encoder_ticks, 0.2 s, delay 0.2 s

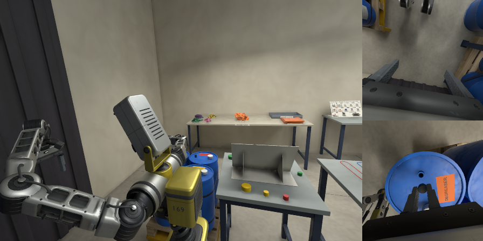R joints 72 81 -74 65 -92 87 -17, 387 -610 79, 0 0 -100, 2 -100 0, 20. L joints 122 28 -87 69 -68 116 -133, 468 168 386, 0 0 -100, 0 100 0, 110. Torso joints 413. Base. Camera -274 570 712, 32 -92 -21, -95 -32 -8
2865,2964,1212,2790,1000,3042,1856,20,3436,2364,1054,2834,1272,3365,535,110,413,0,0,2048

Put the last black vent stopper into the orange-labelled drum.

2836,2914,1204,2729,1001,3004,1842,8,3436,2363,1054,2833,1272,3364,534,110,413,0,0,2048
